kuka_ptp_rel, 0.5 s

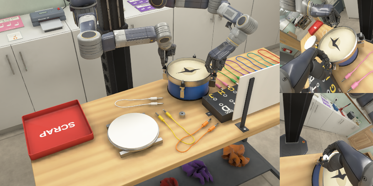R joints 14 89 -91 86 123 -74 -71, 348 57 134, 1 0 -100, -74 67 -1, 18, tips 16 30 124, 24 62 126, 6 65 125, -10 43 56, -22 42 51. L joints 40 86 -84 55 120 -93 -90, 537 215 135, 0 0 -100, 29 96 0, 30, tips 15 -24 124, 24 -69 125, 6 -69 125, -10 -40 66, -22 -39 59. Torso joints 593. Base. Camera 1361 -613 866, -71 37 -60, 50 86 -6

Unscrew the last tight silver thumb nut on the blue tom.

R: PTP_REL {A1 -13.78, A2 -0.56, A3 1.29, A4 -14.68, A5 -0.37, A6 -22.82, A7 -29.74}
R: GRIP(3.3)
L: PTP_REL {A1 -14.91, A2 2.40, A3 -3.72, A4 -17.85, A5 -4.77, A6 -19.40, A7 -35.13}
L: GRIP(29.8)
